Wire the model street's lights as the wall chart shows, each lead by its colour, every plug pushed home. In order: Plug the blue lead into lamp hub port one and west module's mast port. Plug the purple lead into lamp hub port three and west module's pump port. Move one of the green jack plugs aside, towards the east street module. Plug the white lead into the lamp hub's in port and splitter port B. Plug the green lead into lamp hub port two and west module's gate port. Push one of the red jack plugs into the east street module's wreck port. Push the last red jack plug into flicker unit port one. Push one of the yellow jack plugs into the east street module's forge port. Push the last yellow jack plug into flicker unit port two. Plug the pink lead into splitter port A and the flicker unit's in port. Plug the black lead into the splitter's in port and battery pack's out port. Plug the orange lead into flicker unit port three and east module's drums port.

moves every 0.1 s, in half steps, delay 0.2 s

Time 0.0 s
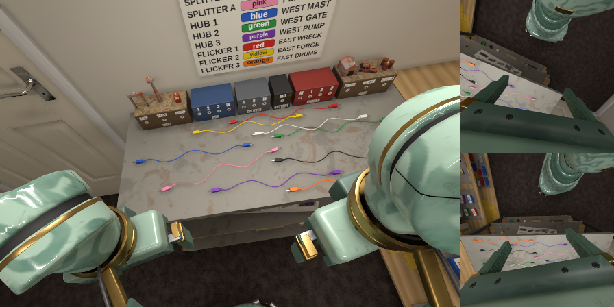C559 R527590262501600501406501467110e586525220 L458602258500600500405499468110e390540234

hold
R500502500 L500502500
R500512500e507522510 L500512500e499512504
R499524501e504532507 L500524500e499524507
R499534507e493530501 L499534501e496534510
R499546510499500499500e490530510 L499540501e496540513
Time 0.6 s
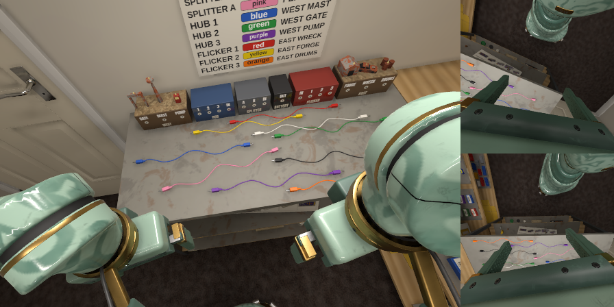C559 R527592262501600501406501467110e586527221 L458604258500600500405500468110e390541234

R494558511494500497500e491536525 L500550500499500499500e496544516
R496558513493500499500e491542528 L500550500e496546516
R496556513496500499500e493544524 L500546500e496546516
R496552510496500499500e493542521 L500540500e497544514
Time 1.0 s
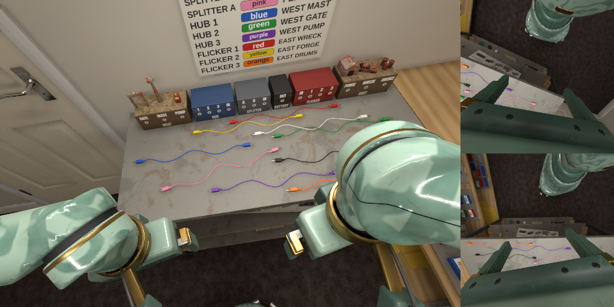C559 R526605265502600497406501467110e584537225 L458615259500600499405500468110e389552238

R496548510496500499500e491542523 L500540497e497542514
R497548511496500499500e493542524 L499540499e496544516
R497548511496500499500e493540524 L500540500e497542517
R496546510496500499500e491536523 L500536500e497538514
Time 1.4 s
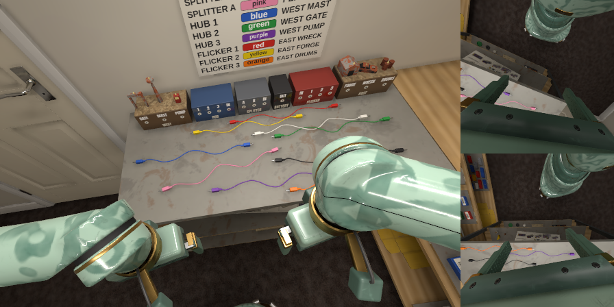C559 R526617268503600494406501467110e583546230 L458625259500600499405500468110e388562241

R494544508496500499500e491538523 L500534497e498538516
R496546510496500499500e490540524 L500538500e498540516
R497546511496500499500e491540523 L500538500e498540516
R497548511494500497500e490540524 L500536497e498540516
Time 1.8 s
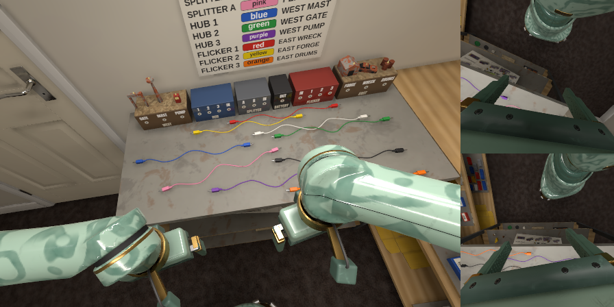C559 R525627270504599490406501467110e581555235 L458633259500600499405500468110e387570245

R496552513493500499500e488542528 L500540497e497542517
R496554513493500499500e491544528 L500542500e498544518
R496554513494500497500e490544530 L500542500e498544518
R494554511494500497500e490544530 L500540497e498544518
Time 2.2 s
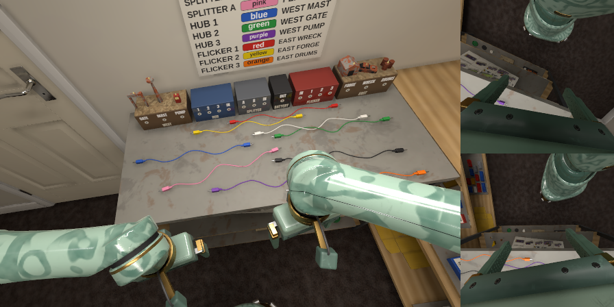C559 R524637272506599486406501467110e579561240 L458641259500600499405500468110e386577247

R494552511494500497500e490544527 L500538497e498542518
R496544510496500499500e493544518 L500534497e500540517
R499530507497500500500e496536510 L500522497501500501500e500530514
R500518503497500500500 L501510496
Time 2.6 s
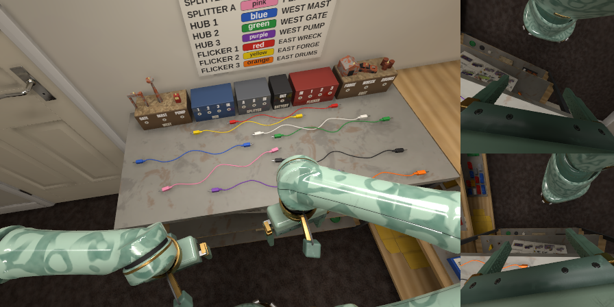C559 R523649275508598482406501467110e577571246 L458650259500600499405500468110e386586251

hold
hold
hold
hold
